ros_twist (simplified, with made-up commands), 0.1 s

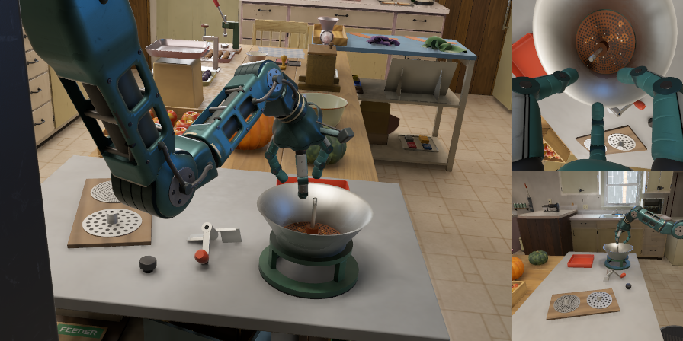R 573 -143 1005, 25 -6 -97, -74 63 -23, 56, tips 0 -36 152, 32 18 152, -31 18 152. Base. Camera -359 -354 1430, 87 28 -40, 33 -94 5

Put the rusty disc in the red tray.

twist: {linear: {x: 0.016, y: -0.049, z: -0.047}, angular: {x: -0.06, y: 0.13, z: 0.15}}
gripper: {position: 0.056}
thumb: {thumb_x: 0.000, thumb_y: 0.000, thumb_z: 0.000}
index: {index_x: 0.000, index_y: 0.000, index_z: 0.000}
middle: {middle_x: 0.000, middle_y: 0.000, middle_z: 0.000}
cmd_vel: {linear: {x: 0.000, y: 0.000}, angular: {z: 0.00}}
